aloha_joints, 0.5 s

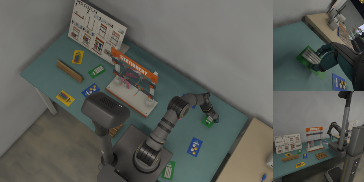R joints -3 58 -15 83 142 -41 -61, 542 -165 819, 7 0 -100, -3 -100 -1, 35, tips 13 16 104, 20 63 105, 5 63 105. Torso joints 587. Base. Camera -258 -96 2453, 37 23 -90, 59 -80 4
[-0.055, 1.014, -0.255, 1.447, 2.474, -0.718, -1.070, 0.43, 0.013, 0.016, 0.104, 0.020, 0.063, 0.105, 0.005, 0.063, 0.105, 0.587, 0.000, 0.000, 0.000]

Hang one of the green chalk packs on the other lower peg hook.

[-0.056, 1.013, -0.256, 1.449, 2.473, -0.718, -1.069, 0.25, 0.014, 0.027, 0.102, 0.020, 0.057, 0.104, 0.005, 0.057, 0.104, 0.587, -0.044, 0.052, 0.000]
